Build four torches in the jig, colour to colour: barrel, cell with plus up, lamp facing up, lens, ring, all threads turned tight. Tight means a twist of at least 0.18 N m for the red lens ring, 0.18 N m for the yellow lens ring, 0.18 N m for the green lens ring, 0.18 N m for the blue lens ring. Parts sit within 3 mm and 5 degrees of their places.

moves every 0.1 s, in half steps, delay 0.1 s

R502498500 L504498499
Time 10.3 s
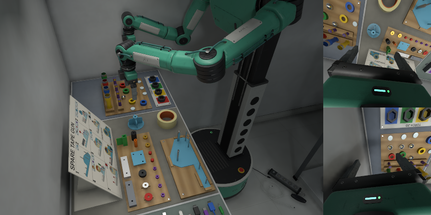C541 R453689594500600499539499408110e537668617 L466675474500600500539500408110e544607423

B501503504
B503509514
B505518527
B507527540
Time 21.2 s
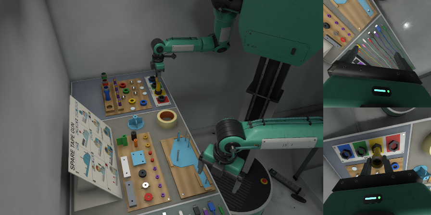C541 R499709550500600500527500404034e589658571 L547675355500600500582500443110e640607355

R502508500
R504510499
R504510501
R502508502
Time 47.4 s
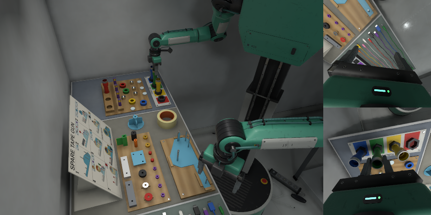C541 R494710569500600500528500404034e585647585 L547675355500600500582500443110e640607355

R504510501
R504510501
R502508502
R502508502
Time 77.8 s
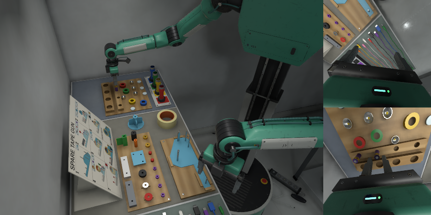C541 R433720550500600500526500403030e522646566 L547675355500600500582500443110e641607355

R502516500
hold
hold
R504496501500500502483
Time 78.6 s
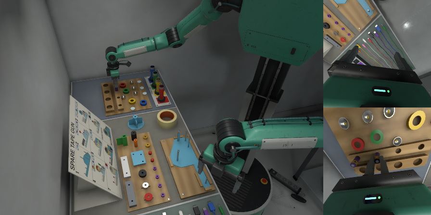C541 R433723550500600500526500403017e522647565 L547675355500600500582500443110e641607355

R504470499500500500493
R510444500500500500504
R533426507
R559422515
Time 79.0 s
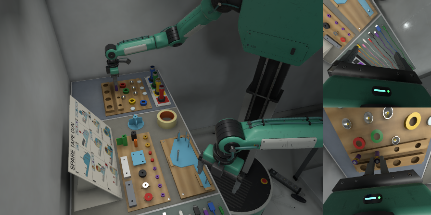C541 R434715551500600500526500403017e526645571 L547675355500600500582500443110e641607355

R580432522
R593446526
R600456529500498498500
R600462529
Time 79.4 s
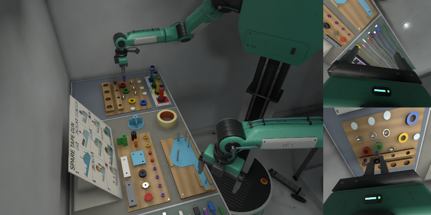C541 R452701556499600500526501403017e544645582 L548675355500600500582500443110e641607355

R600468529
R604470531
R604474533
R602478533
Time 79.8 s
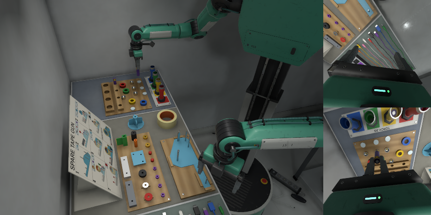C541 R473694562499600501526501403017e565643589 L547675355500600500582500443110e641607355

R591488529
R574498523498500498500
R553508516
R530514510500500500500
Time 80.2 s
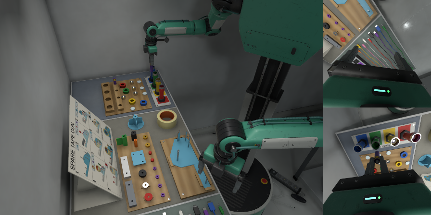C541 R492692568500600500526500403017e581640591 L548675355500600500582500443110e640607355

R515514504
R506508501
hold
hold
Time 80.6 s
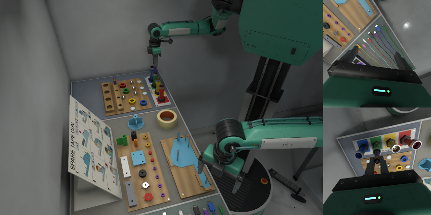C541 R494695568500600500526500403017e584641590 L547675355500600500582500443110e640607355

hold
hold
R502500502
R502504502
R504506501
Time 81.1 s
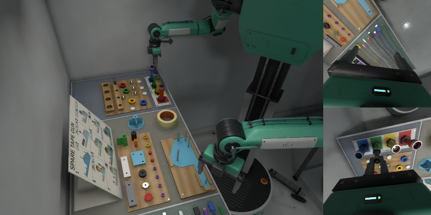C541 R494695569500600500526500403017e584641590 L547675355500600500582500443110e640607355

R504508501
R502508502
R502508500
R502510500
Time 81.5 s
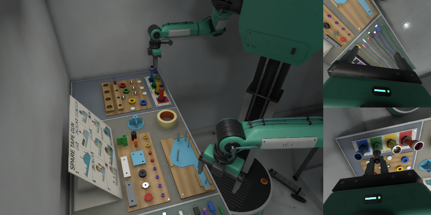C541 R494698568500600500526500403017e584641590 L547675355500600500582500443110e640607355

R502510502
R502508502
R504508501
R504510499
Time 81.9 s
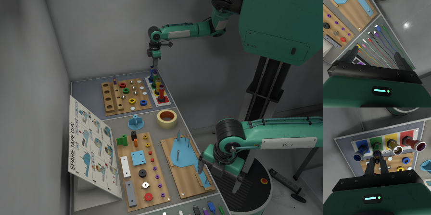C541 R494700569500600500526500404017e584642589 L547675355500600500582500443110e640607355

R502510500
R502508502
R502508502
R502508500
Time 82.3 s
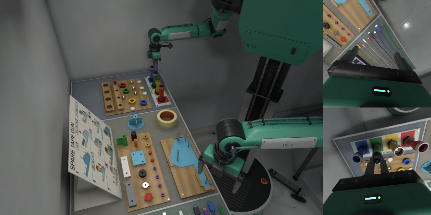C541 R494703569500600500526500404017e584643589 L547675355500600500582500443110e640607355

R504508499
R504508501
R502510502
R502510500
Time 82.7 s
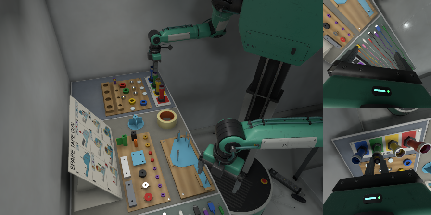C541 R494705569500600500526500404017e584643588 L547675355500600500582500443110e640607355

R502508500
R502508502
R504508501500500500510
R504504499500500500509
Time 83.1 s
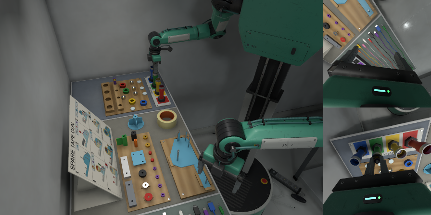C541 R494708569500600500526500404023e584644588 L547675355500600500582500443110e640607355

hold
R502498502
hold
hold
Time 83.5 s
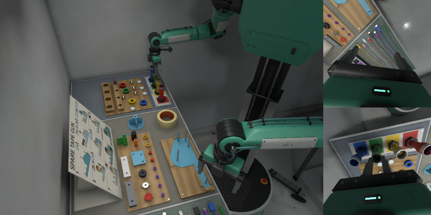C541 R494708569500600500526500404026e584644587 L547675355500600500582500443110e640607355

hold
hold
R498472500
R488450500500500500504
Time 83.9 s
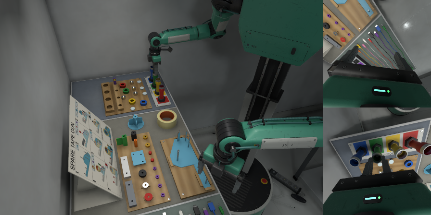C541 R494706569500600500526500403026e583643588 L547675355500600500582500443110e640607355

R455454499
R423472498
R405496498
R401518499
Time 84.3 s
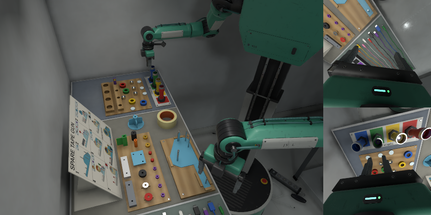C541 R479700569500600500526500404030e568643589 L547675355500600500582500443110e640607355

R401524499500500502500
R405524498
R405524498
R405524500
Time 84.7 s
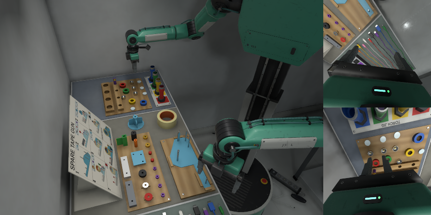C541 R457707568501600500526500404030e547644584 L547675355500600500582500443110e641607355

R401526501
R403526501
R417522501
R434520502
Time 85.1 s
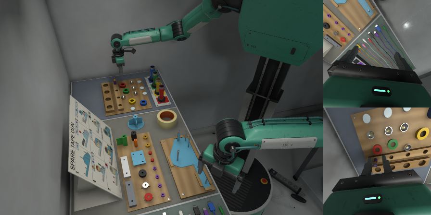C541 R435713568501600499527499404030e526642575 L547675355500600500582500443110e641607355

R458518502
R476514502500502502500
R490508502
R498504500
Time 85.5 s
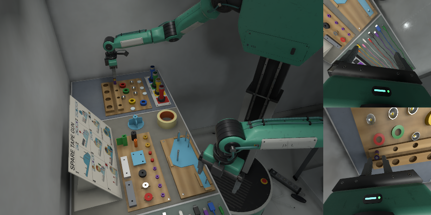C541 R428717568500600499526499403030e518640570 L547675355500600500582500443110e641607354

hold
hold
hold
R502514502
R502526502
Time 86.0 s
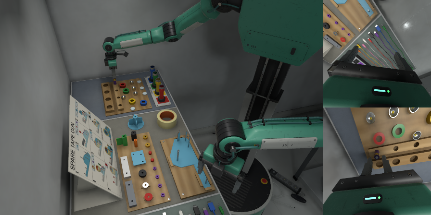C541 R428718568500600500526500403030e518641569 L547675355500600500582500443110e641607355

R504524501
R504516501500500502500
hold
R504500499
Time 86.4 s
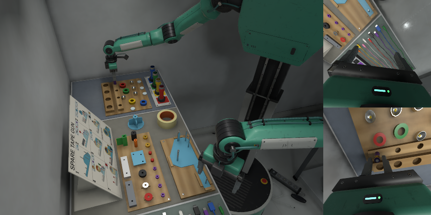C541 R428723568500600500526500403030e517642567 L547675355500600500582500443110e641607355

R502496500500500500483
hold
hold
R504498501500500500493
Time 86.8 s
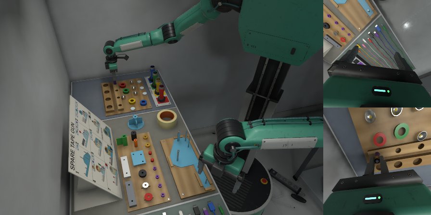C541 R428723568500600500526500403017e517642567 L547675355500600500582500443110e641607355

R504492501
R506470499
R510444500
R531426507
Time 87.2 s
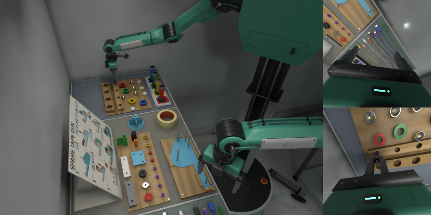C541 R429715569500600500526500403017e519641570 L547675355500600500582500443110e641607355

R559422515500498500500
R580432522
R593446524
R597458528
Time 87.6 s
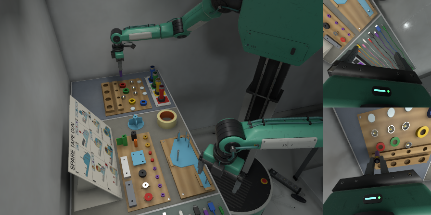C541 R444702573499600500526501404017e536640583 L548675355500600500582500443110e641607355

R600464529
R602468531
R604470531498500498500
R606472532e594498522
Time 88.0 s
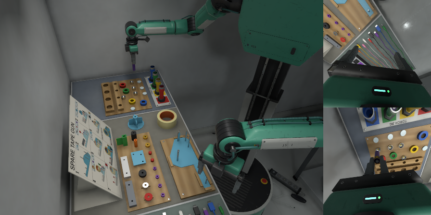C541 R466695580499600500526500404017e558640591 L547675355500600500582500443110e641607355

R602478531e594496516
R589488527e582494510
R574498523
R551510516
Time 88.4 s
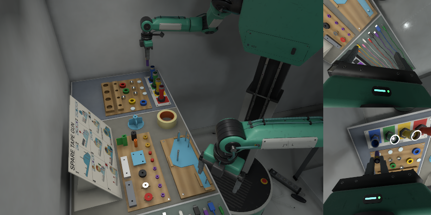C541 R485692585499600500526500403017e577638593 L548675355500600500582500443110e641607355

R530516510
R515512504
R507508503
R504502501
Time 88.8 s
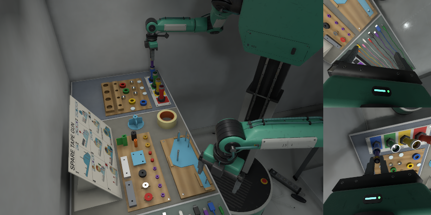C541 R489695587500600500526500403017e581639592 L547675355500600500582500443110e640607355

hold
hold
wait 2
R502498502
R501500504
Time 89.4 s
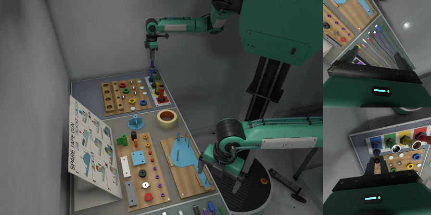C541 R489695587500600500526500403017e581639592 L547675355500600500582500443110e640607355

R503504504
R502508502
R502510500
R502508500
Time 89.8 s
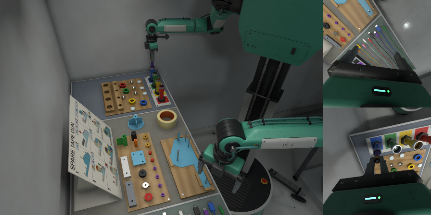C541 R489697587500600500526500403017e581639592 L547675355500600500582500443110e640607355

R504508499
R504510499
R502510500
R502508502
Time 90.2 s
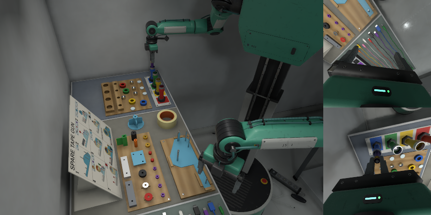C541 R489699587500600500526500403017e581640591 L547675355500600500582500443110e640607355

R502508502
R504508501
R504508499
R502510500
